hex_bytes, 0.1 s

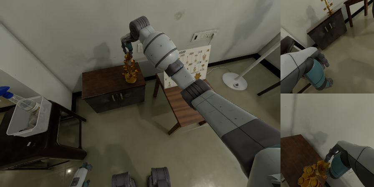R -88 507 666, 0 100 1, -58 -1 82, 7, tips 14 39 153, 31 79 155, 9 56 87. L -339 878 -88, 0 100 -1, 12 -1 -99, 45, tips 21 -25 153, 30 -91 154, 6 -91 154. Base. Head -7 58. Camera 1214, 0 85 53, 100 0 0

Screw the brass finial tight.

800800800800800800FFF8008008007F48008018008008008008008008008008009DE800800800800800800800800800800800800800800
